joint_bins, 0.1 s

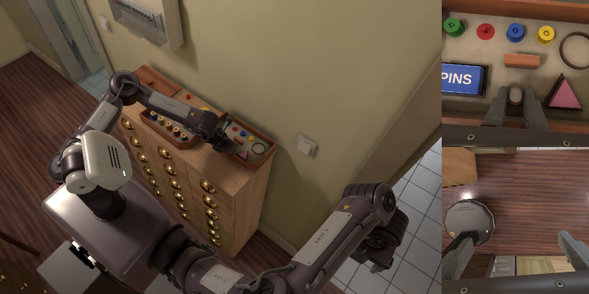R joints 7 140 -15 96 -78 49 91, 349 -529 279, 0 0 -100, 0 -100 0, 110. L joints 104 14 -116 93 -59 -15 -17, 579 17 35, 48 -4 -88, -8 -100 0, 20. Torso joints 884. Base. Camera -11 -400 1087, 44 35 -83, 59 -80 -2

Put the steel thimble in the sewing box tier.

128 128 128 128 128 128 128 255 128 128 128 128 128 128 128 82 128 128 128 128
